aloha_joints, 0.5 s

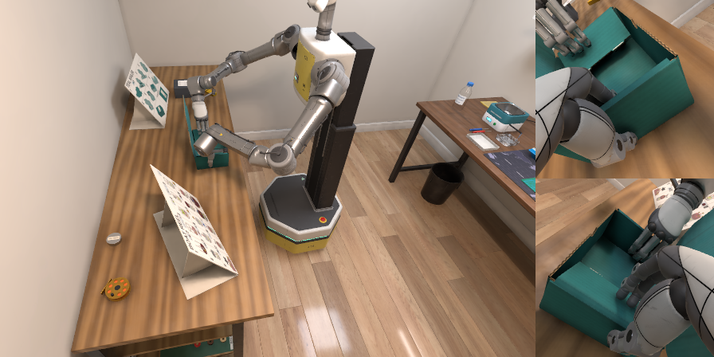R joints 45 41 -51 102 81 -64 -35, 595 -86 82, 0 1 -100, 1 100 1, 40, tips 14 24 134, 25 80 136, 6 79 135, -11 78 131. L joints 43 42 -53 95 85 -62 -47, 597 131 26, 0 0 -100, 3 100 0, 3, tips 18 -46 131, 23 -66 134, 6 -66 133, -12 -66 131. Torso joints 744. Base. Camera 661 1278 1022, -22 -69 -69, -97 25 6
[0.749, 0.741, -0.922, 1.659, 1.487, -1.075, -0.814, 0.03, 0.018, -0.046, 0.131, 0.023, -0.066, 0.134, 0.006, -0.066, 0.133, -0.012, -0.066, 0.131, 0.791, 0.710, -0.886, 1.774, 1.408, -1.126, -0.603, 0.38, 0.014, 0.024, 0.134, 0.025, 0.080, 0.136, 0.006, 0.079, 0.135, -0.011, 0.078, 0.131, 0.744, 0.000, 0.000, 0.000]

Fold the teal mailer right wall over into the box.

[0.747, 0.739, -0.924, 1.657, 1.483, -1.072, -0.811, 0.00, 0.022, -0.078, 0.114, 0.022, -0.045, 0.126, 0.006, -0.060, 0.131, -0.012, -0.062, 0.129, 0.777, 0.693, -0.901, 1.737, 1.398, -1.113, -0.631, 0.32, 0.015, 0.028, 0.134, 0.025, 0.076, 0.135, 0.006, 0.079, 0.135, -0.011, 0.072, 0.131, 0.744, 0.000, 0.000, -0.001]
